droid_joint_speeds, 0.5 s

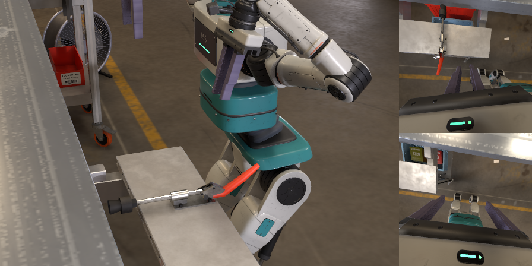R joints 153 -6 -118 61 -22 100 -124, 370 44 1212, 0 0 -100, 0 -100 0, 128. L joints 62 107 -7 122 -53 115 -134, 237 402 1140, 27 -4 -96, 20 -97 10, 26. Torso joints 306. Camera 735 1789 1742, -27 -86 -43, -95 31 -1

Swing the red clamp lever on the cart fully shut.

[0.00, 0.00, 0.00, 0.00, 0.00, 0.00, 0.00, 0.00, 0.92, 0.72, -1.02, 0.12, -0.07, -0.33, -0.54, 1.00, 0.001]
